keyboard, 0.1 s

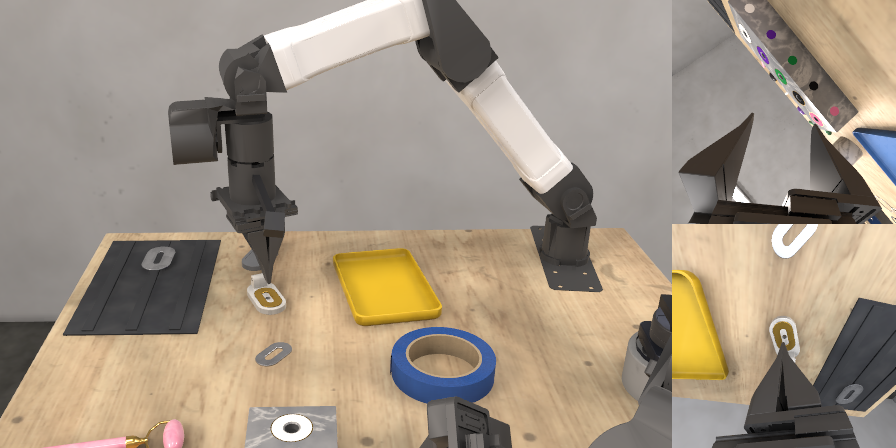R -86 461 835, 0 100 4, -91 2 -41, 0. L 53 386 355, -84 42 33, 2 64 -77, 75. Camera 504, 0 42 91, 100 0 0

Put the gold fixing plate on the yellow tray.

R> a1 f6
